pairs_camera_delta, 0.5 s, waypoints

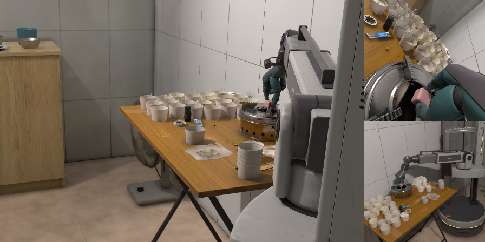R 294 -61 1534, 8 96 28, -35 -24 91, 0, tips 16 42 121, 15 84 123, 5 29 74, -8 27 70, -17 29 63. Camera 483, 3 -96 -29

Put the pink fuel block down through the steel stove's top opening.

position x=-2 y=+46 z=+15 rotation rx=+0.1 ry=-0.3 rz=-0.1 thumb thumb_x=-1 thumb_y=+5 thumb_z=-2 index index_x=+0 index_y=-4 index_z=+0 middle middle_x=+0 middle_y=+0 middle_z=+0 ring ring_x=+0 ring_y=+0 ring_z=-2 little little_x=+1 little_y=+1 little_z=+1
